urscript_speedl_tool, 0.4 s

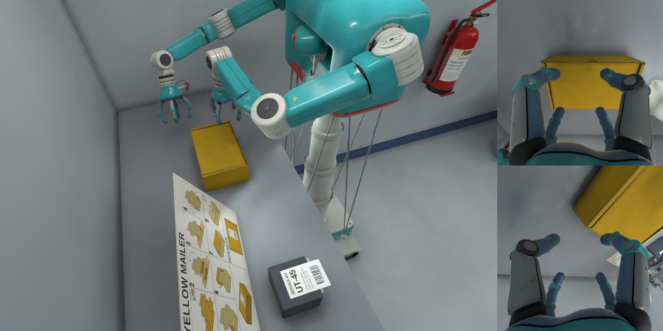R -322 745 914, 13 88 -46, 17 -48 -86, 79, tips 0 -46 123, 46 0 123, 0 46 123, -46 0 123. L -117 690 855, 0 100 1, 89 0 -46, 79, tips 0 46 123, 46 0 123, 0 -47 123, -46 0 123. Base. Camera 891, -4 75 66, 100 6 0

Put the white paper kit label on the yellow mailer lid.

speedl(in_tool([0.000, 0.000, 0.000, 0.00, 0.00, 0.00]), a=5) # right
rq_move(94) # right
set_thumb([0.000, 0.000, 0.000]) # right
set_index([0.000, 0.000, 0.000]) # right
set_middle([0.000, 0.000, 0.000]) # right
set_ring([0.000, 0.000, 0.000]) # right
speedl(in_tool([-0.100, 0.158, 0.034, 0.04, -0.32, 1.10]), a=5) # left
rq_move(153) # left
set_thumb([0.000, -0.040, 0.000]) # left
set_index([-0.040, 0.000, 0.000]) # left
set_middle([0.000, 0.040, 0.000]) # left
set_ring([0.039, 0.000, 0.000]) # left
set_base([0.000, 0.000, 0.000])
